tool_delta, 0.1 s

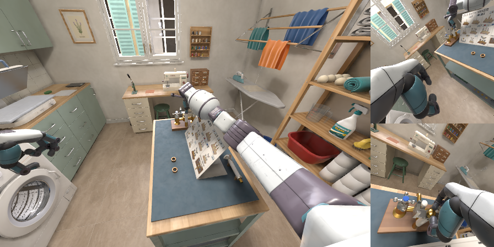R 19 518 874, 0 100 0, 26 0 97, 8, tips 21 37 133, 27 75 134, 9 56 79. L -496 364 273, 0 100 -1, -12 -1 -99, 17, tips 24 -32 133, 25 -85 135, 8 -54 93. Base. Camera 707, 0 59 81, 100 0 0

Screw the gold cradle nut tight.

R503499501501499498492t504510497i501494497m500500500 L499500500500500500501t500499500i500500500m500500500 B500500500
